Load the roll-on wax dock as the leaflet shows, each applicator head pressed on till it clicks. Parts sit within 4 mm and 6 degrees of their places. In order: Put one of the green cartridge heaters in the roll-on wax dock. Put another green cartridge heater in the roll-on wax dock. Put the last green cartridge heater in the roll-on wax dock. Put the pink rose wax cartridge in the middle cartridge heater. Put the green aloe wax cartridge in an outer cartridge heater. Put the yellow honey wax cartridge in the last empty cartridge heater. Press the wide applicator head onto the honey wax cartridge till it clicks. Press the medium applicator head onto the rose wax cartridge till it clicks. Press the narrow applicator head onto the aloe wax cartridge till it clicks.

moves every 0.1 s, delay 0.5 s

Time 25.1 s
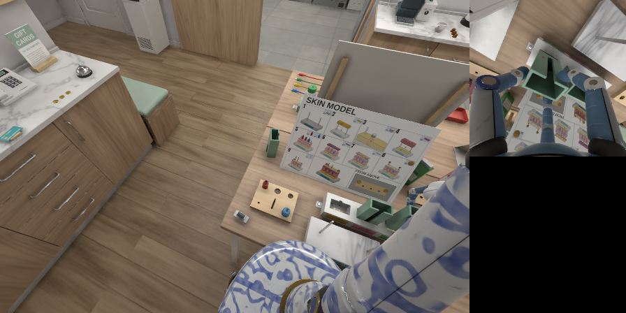C554 R629645304502600499408502539047t500458646i524514646m478512646e567537275

R500503500
hold
hold
Ri475488487m525490487
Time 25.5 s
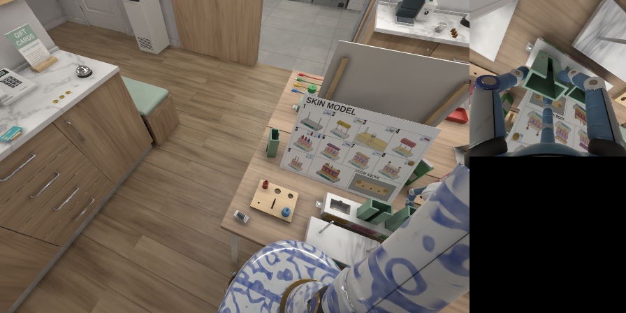C554 R629647304502600499408502539047t500458646i524514646m478512646e567537276

hold
R500500500
R500502500
R500505500
R500509500
R500512500
R500510500
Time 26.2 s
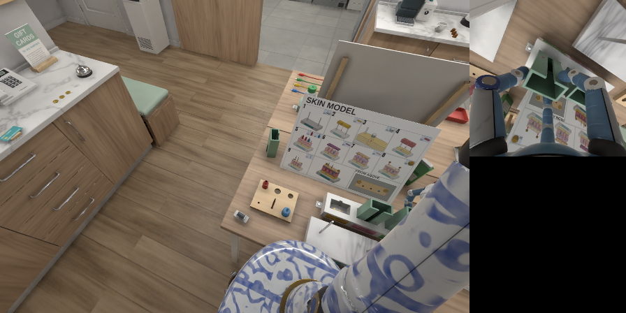C554 R630647304502600499408502539047t500458646i524514646m478513646e568538277

R500506500
hold
R500501500
hold
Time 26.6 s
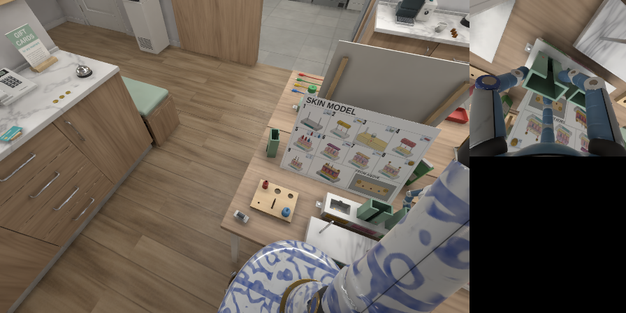C554 R630650304502600499408502539047t500458646i524514646m478513646e568538278

Ri475489488m526491488
hold
hold
Rt500509498i487494495m514495495
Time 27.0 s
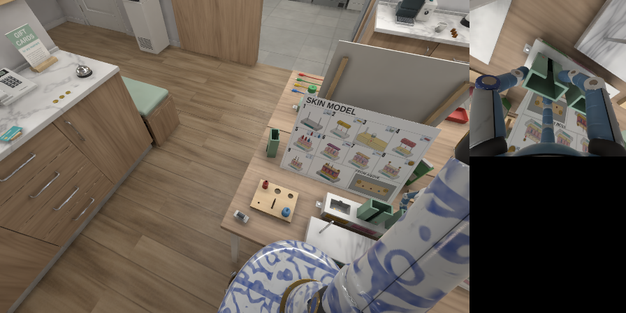C554 R630653304502600499408502539049t500458646i525515646m478513646e570539279

Rt500499500i500499500m500499500
Ri501500500m499500500
Rt500499500i501501500m499501500
Rt500499500i501501500m499502500
Rt500498500i501502500m498502500
Rt500491500i511507500m488507500
Rt500487500i517510500m481511500
R500500500t500484500i520511500m479512500
Rt500490500
Rt500497500
Rt500502500
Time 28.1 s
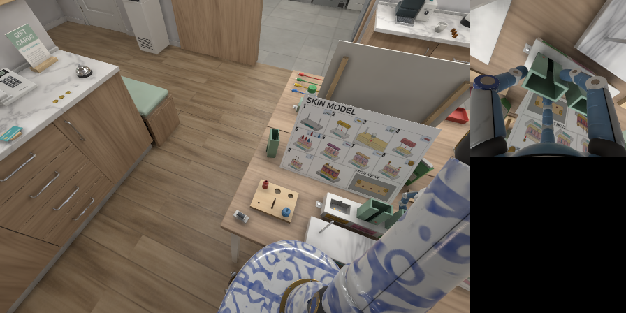C554 R630653304502600499408502539053t500455646i527515646m475514647e570540279

R500497500t500504500
R500492499t500504500
R499483501t500503500
R496473503500499500500
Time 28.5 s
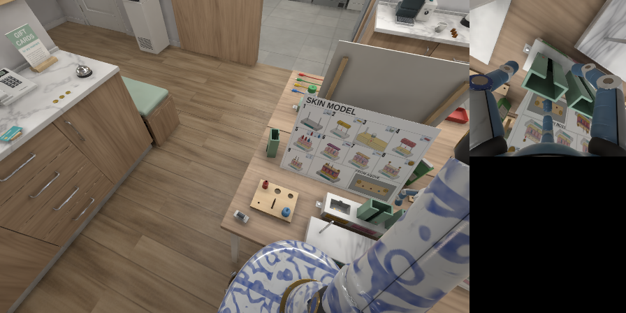C554 R629653304502600499408502539095t500439646i546527647m455526647e570540279

R489468510500497500500
R478468520500494500500
R469472529500492500500
R464478534500490500500
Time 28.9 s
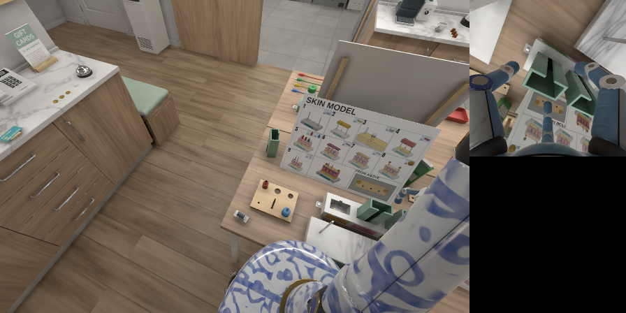C554 R629652304502600499408502539097t500442646i548528646m452527647e569539278

R463483536500490500500
R461487538500490500500
R460489538500490500500
R460489538500489500500
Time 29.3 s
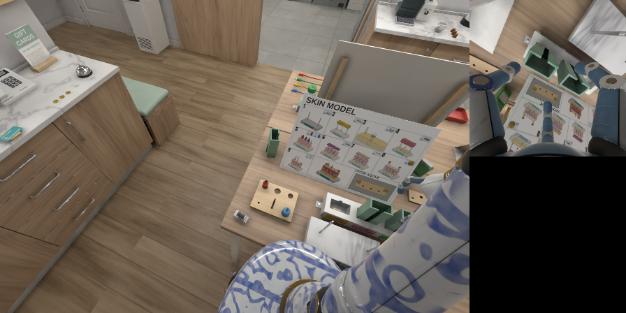C554 R623638310503600500406503533096t500444646i548528646m452527647e561534271

R460489538501489499500
R459489538501489499500e487503510
R460490537500490500500
R460490537500490500500
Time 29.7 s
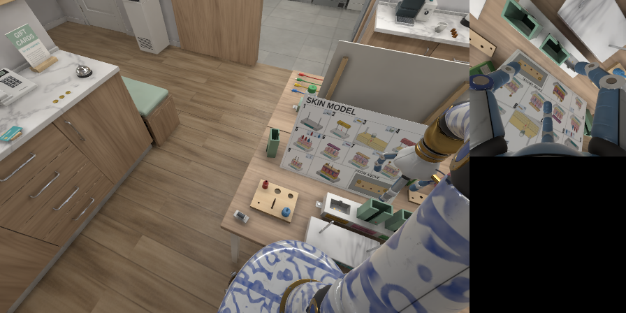C554 R606631325504600500402504519096t500444646i548528646m452527647e555533270

R460489538501490500500
R460489537501489500500
R460489537500489499500
R460489538500490499500
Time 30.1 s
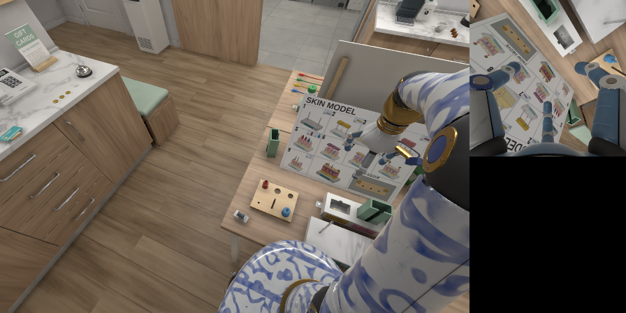C554 R589626341506600501400506503096t500444646i548528646m452527647e550534274

R460490538501490499500
R460490538501489500500
R460491538500489500500
R459494538500489499500e484523530
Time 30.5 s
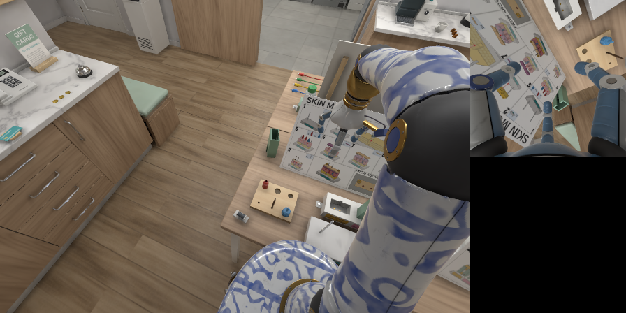C554 R571621357506600501401506487096t500444646i548528646m452527647e546537282

R463505534501490499500
R469521528501492499500
R481536519501495500500
R490547511501497500500
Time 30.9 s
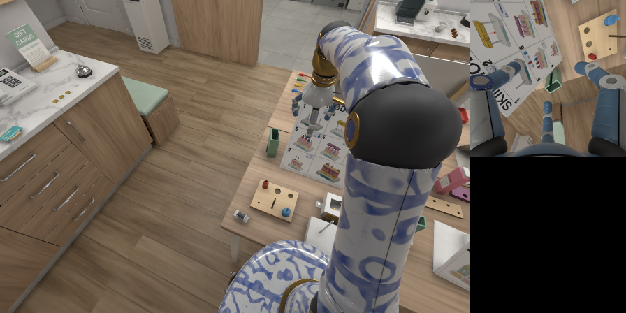C554 R556617371507600502404508474096t500444646i548528646m452527647e543542290

R496548504
R498543502
R500532501
R501519500
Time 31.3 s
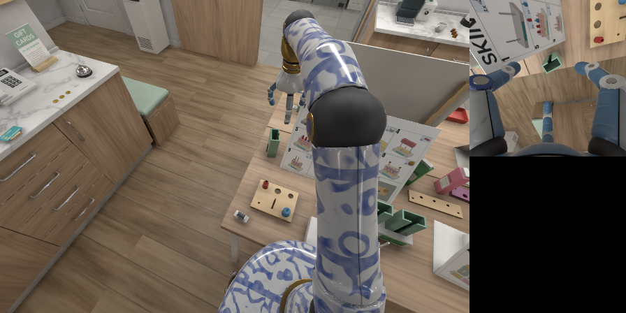C554 R539622387509600503409509460096t500444646i548528646m452527647e536554304

R501510500
R500504500500499500500
hold
hold
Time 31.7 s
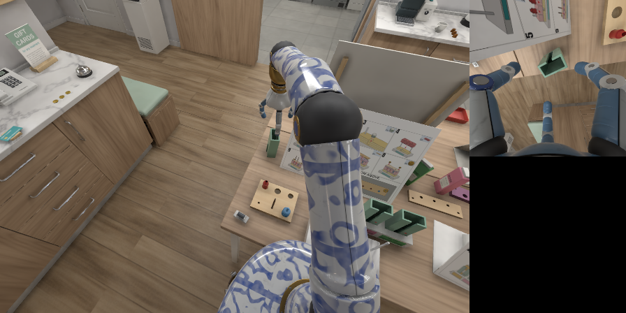C554 R537641389509600503409509459096t500444646i548528646m452527647e535559308

hold
hold
R500503499t500505500i495497500m504498500
R500507498
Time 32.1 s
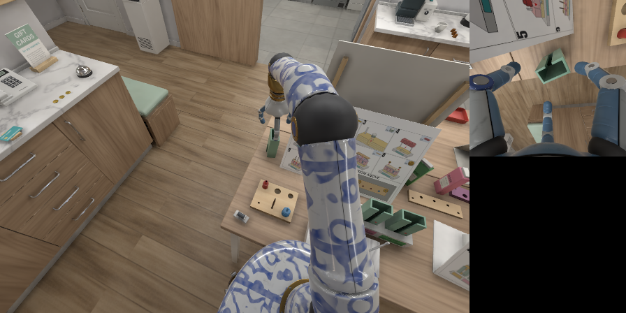C554 R537645389508600503410509458096t500444646i548528646m452527647e535559309

R500513498m504498500
R500517498t500503500i495497500m504498500
R500519498t500504500m504498500e496505503
R500518499t500505500i496497500m504498500e496505503
R500514499t500505500i496497500m504497500e498504503
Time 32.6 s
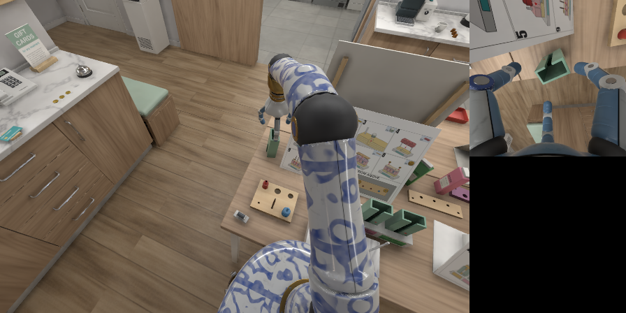C554 R537646389508600503410509458091t500446646i546527646m454527647e535559309

R500509500t500505500i496498500m504497500e500503502
R500504500t500505500i496498500m504497500e500502501
Rt500505500i496498500m504498500
Rt500505500i500501500m505498500
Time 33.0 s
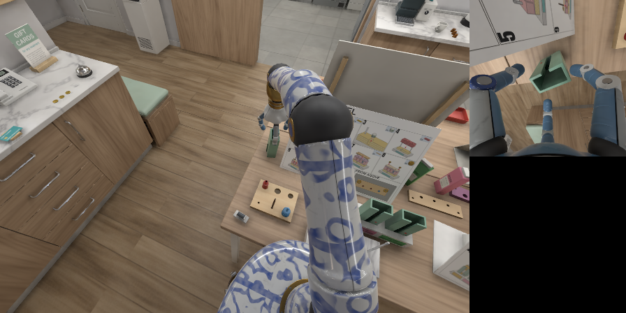C554 R537654388509600503410509458079t500452646i541523646m459524647e534561310

Rt500505500i501501500m505498500
Rt500505500m505497500
Rt500505500m505497500
Rt500505500m505497500
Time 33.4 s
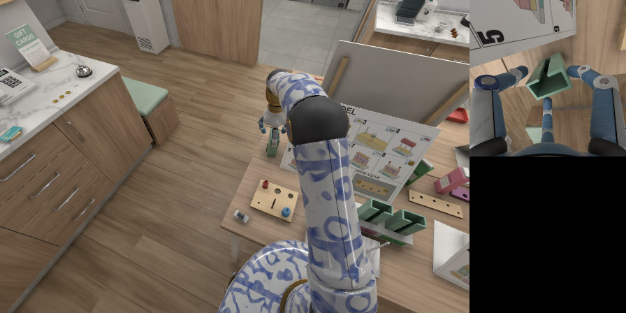C554 R537656388508600503410509458069t500458646i537521647m463521647e534562311

Rt500505500m505497500
Rt500505500m505497500
Rt500505500m505497500
Rt500505500m505497500
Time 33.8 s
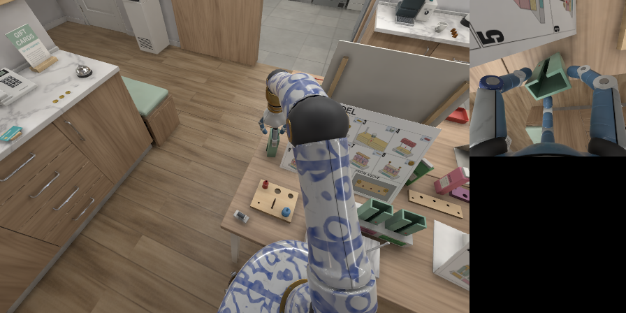C554 R537656388508600503410509458062t500463646i538522647m468519647e534562311

Rt500505500m505497500
Rt500503499i495497499m505497498
Rt500510496i485491497m514491494
Rt500518492i476486493m522486488
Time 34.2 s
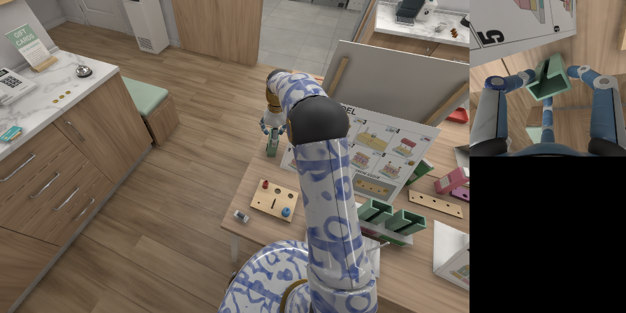C554 R537656388508600503410509458053t500470646i538522647m475515647e533562311

Rt500519492i476486492m523485487
Rt500519492m523485487
hold
hold
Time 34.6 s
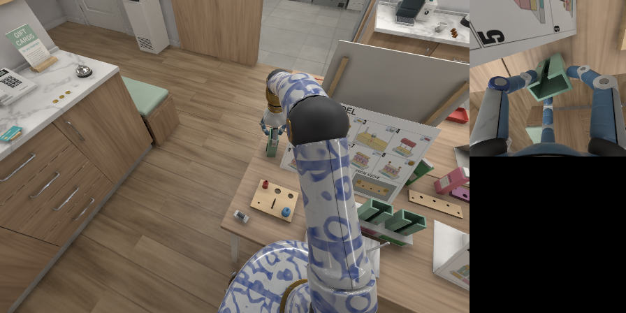C554 R537656388508600503410509458049t500472647i536521646m477514647e533562311

R500494500
R500487499
R501476498500501501500
R502466496500503501500
R503457492500504500500i477488492m522484487
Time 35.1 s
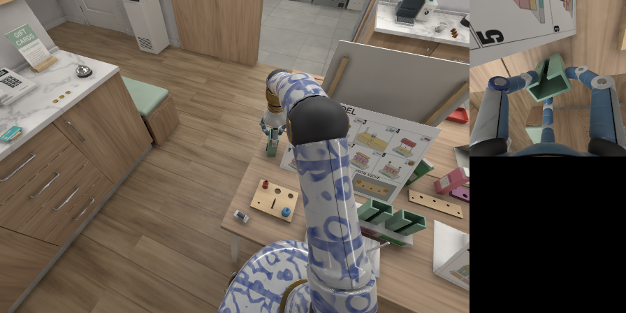C554 R537657388508600503410509458046t500473646i534520646m478514646e534562311

R504451488500506500500
R505447486500507500500
R506447485499508500500
R506449483499508500500e500483481
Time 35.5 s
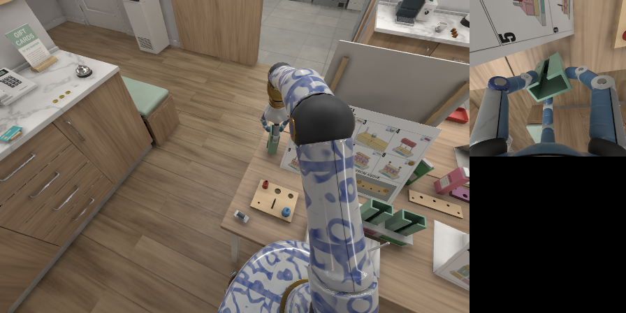C554 R538649387508600503409508459046t500473646i534520646m478514646e534560309

R508454479500510500500
R512469468500516500500
R517485458500524500500
R521495452499528500500i479487492m522484487
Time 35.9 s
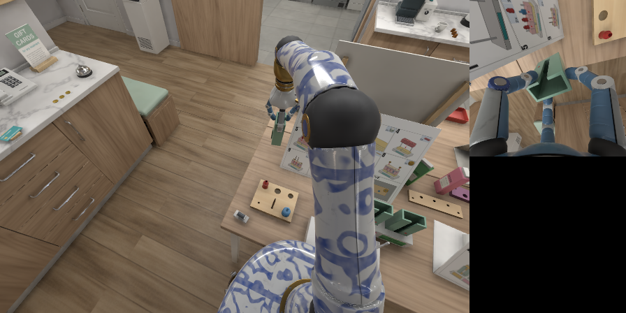C554 R539628383508600503406509467046t500473646i534520646m477513646e536552301

R523498450499530500500
R525500451500531501500
R527501452500532501500
R530508456499531500500
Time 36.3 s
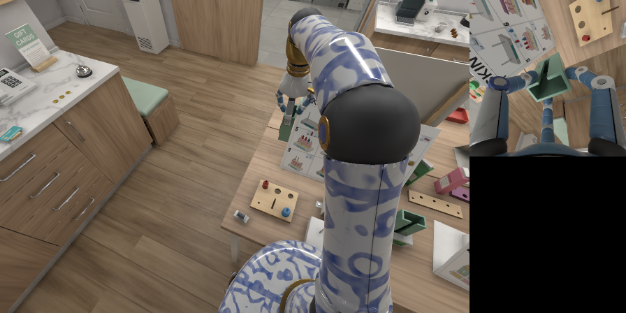C554 R544612369508600502401509492046t500473646i533520646m477513646e537540287

R531516460499532500500
R533523465499532500500
R535526467499532500500
R537527471499532500500
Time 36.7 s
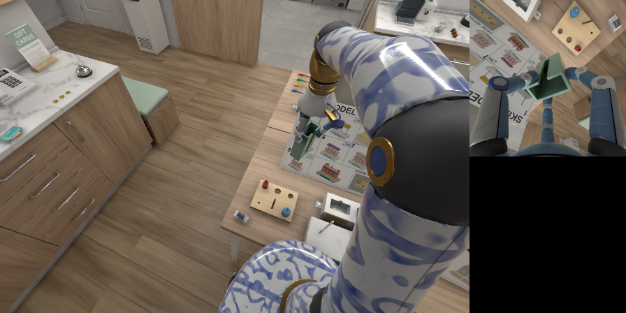C554 R555612348508600499407508536046t500473646i533520646m477513646e542532270

R538527473500532500500
R539527477500532499500
R537526480500530499500
R528526485500523499500
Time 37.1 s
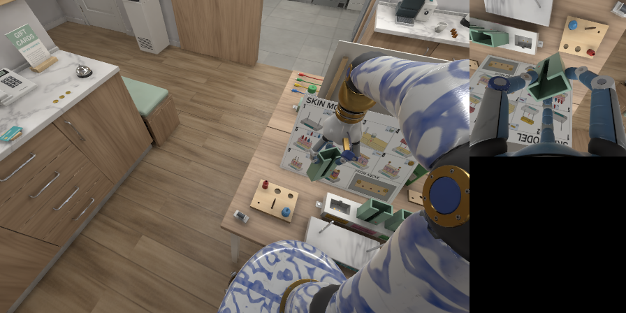C554 R567620334506600495429508570046t500473646i533520646m477513646e545530263

R518524491500514500500i479486493m522483487e500506519
R508519495500506500500
R502511499
R501505500500500499500
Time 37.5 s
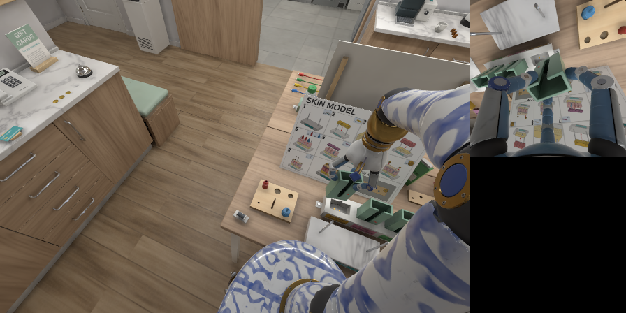C554 R583632323503600493470508595046t500473646i533520646m477513646e548531264

R500502500
hold
hold
hold
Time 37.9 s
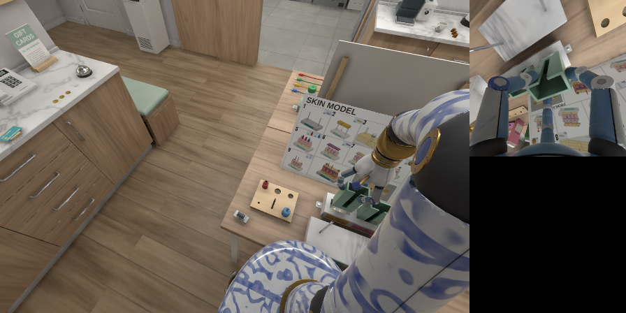C554 R590641320501600492488508599045t500473646i533520646m477513646e549533271

R500503500501499500500
R500505500501498501500t499519492i480487493
R501505500
R500504500
R500504500
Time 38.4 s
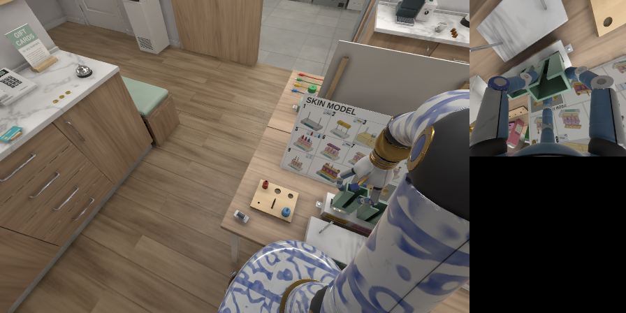C554 R590642320502600492488508599045t500473646i533520646m477513646e549533272

R500503500
R500502500
R500502500
R500503500
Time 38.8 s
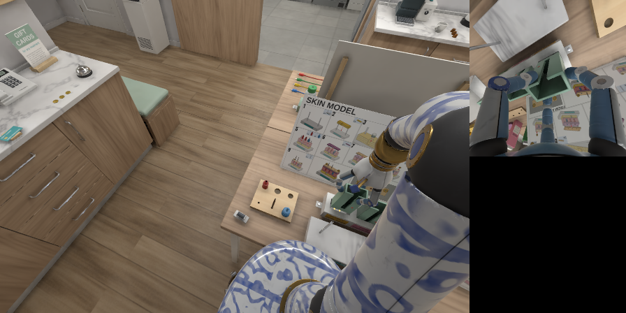C554 R590645320501600493487507599045t500473646i533520646m477513646e549533273

R500504500t499519491i481487493m522483486
hold
hold
hold
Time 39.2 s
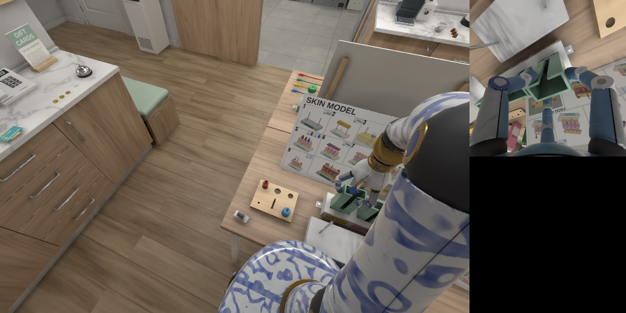C554 R590646320501600493486507599045t500473646i533520646m477513646e549534274

R500502500
R500505500
R500509500
R500512499
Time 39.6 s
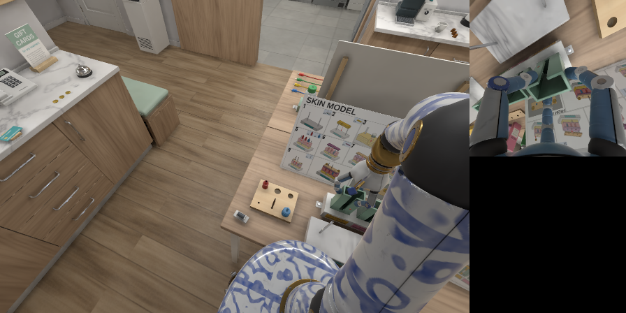C554 R590648320501600493487507599046t500473646i534519646m477512646e549534275

R500510499
R500506500t499520492i482488494m522483487
hold
R500501500
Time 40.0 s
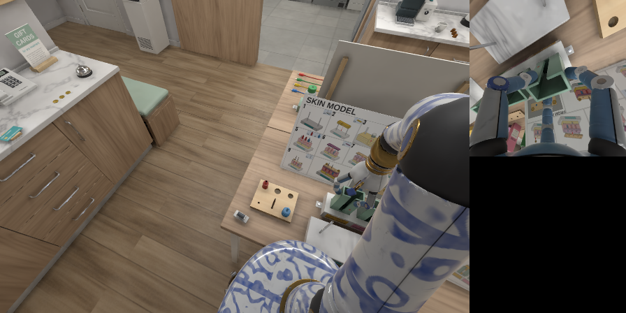C554 R590649320501600493487507599046t500472646i534519646m477512646e549534276

hold
hold
Rt499515494i487491496m517487491
Rt500505498i495497499m506495497
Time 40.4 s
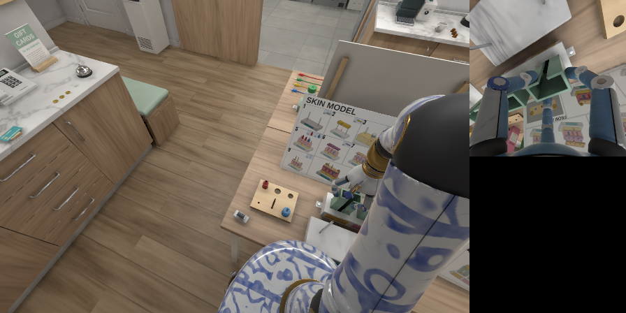C554 R590653320501600493487507599046t500472646i534519646m477512646e550536279

Rt500499500i501500500m499500500
Rt500499500i501501500m499500500
Rt500499500i502501500m499501500
Rt500498500i502501500m499501500
Rt500493500i505503500m494503500
Rt500487500i509505500m485509499
Rt500483500i513508500m481511499
Rt500483500i514508500m483510500
Ri509505500m490506500
Ri503502500
